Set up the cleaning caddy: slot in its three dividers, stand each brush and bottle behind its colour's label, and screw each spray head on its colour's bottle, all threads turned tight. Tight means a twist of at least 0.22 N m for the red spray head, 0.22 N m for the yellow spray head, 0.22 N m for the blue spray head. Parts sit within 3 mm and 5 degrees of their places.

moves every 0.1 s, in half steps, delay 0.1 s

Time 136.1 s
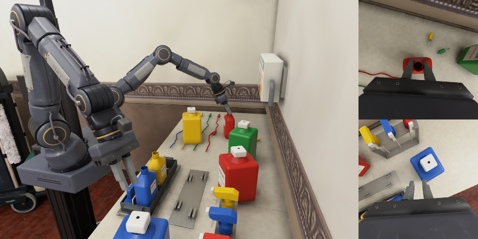C521 R469588364530593478441500419021e401488416 L573611560546589495489500401026e477523550

L497470499500500500492
L494452496
L490442489
L473444467500502500500
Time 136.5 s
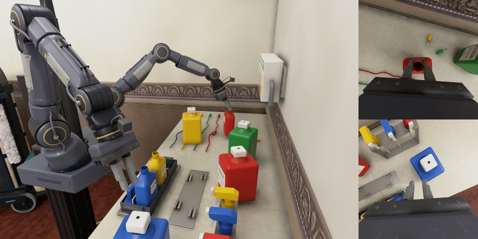C521 R469588364530593478441500419021e401488416 L572604560546589495489500401026e475520550

L453452443
L436464419500504500500
L424472409500506500500
L417476403500506500500
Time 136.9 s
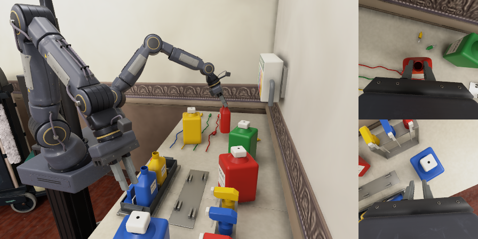C521 R469588364530593478441500419021e401488416 L562595546546588494487500401026e466509545

L416478405500506500500
L417480407500508500500
L413480409500510500500
L411480409501510502500
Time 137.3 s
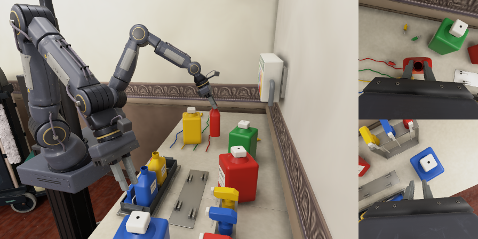C521 R469588364530593478441500419021e401488416 L544590526546588492482500402026e452498539

L411480409501510502500
L408482408498512501500
L410482412498512501500
L407480411500510500500
